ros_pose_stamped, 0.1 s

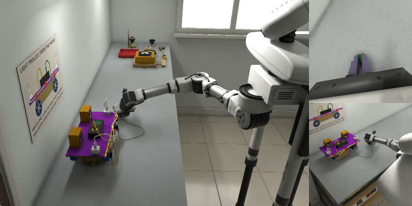R 779 -472 21, 24 -61 -75, -93 -35 -2, 10. Base. Camera 724 983 868, -8 -88 -47, -100 8 2
pose: {position: {x: 0.7788, y: -0.4724, z: 0.0208}, orientation: {x: 0.770, y: -0.534, z: 0.292, w: 0.193}}
gripper: {position: 0.0098}
base: {forward: 0.0000, left: 0.0000, turn_left: 0.000}

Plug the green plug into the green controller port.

pose: {position: {x: 0.7664, y: -0.4508, z: 0.0503}, orientation: {x: 0.761, y: -0.564, z: 0.288, w: 0.141}}
gripper: {position: 0.0000}
